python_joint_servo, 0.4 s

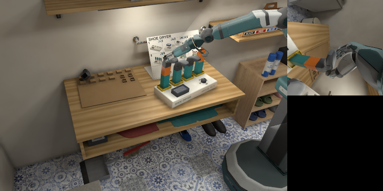R joints 29 36 79 10 -57, 699 -376 1095, 17 -67 -72, 97 22 2, 55, tips 15 12 124, 24 82 126, 6 82 125. Torso joints 628. Base. Camera 1286 665 1751, -29 -73 -62, -93 36 1
arm.servo_j([0.505, 0.620, 1.377, 0.171, -0.989])
arm.gripper.move(0.055)
arm.move_thumb(0.015, 0.012, 0.124)
arm.move_index(0.024, 0.082, 0.126)
arm.move_middle(0.006, 0.082, 0.125)
torso.move(0.628)
base.move(0.000, 0.000, 0.000)

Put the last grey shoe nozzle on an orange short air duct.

arm.servo_j([0.513, 0.582, 1.336, 0.249, -0.985])
arm.gripper.move(0.053)
arm.move_index(0.024, 0.081, 0.126)
arm.move_middle(0.006, 0.081, 0.125)
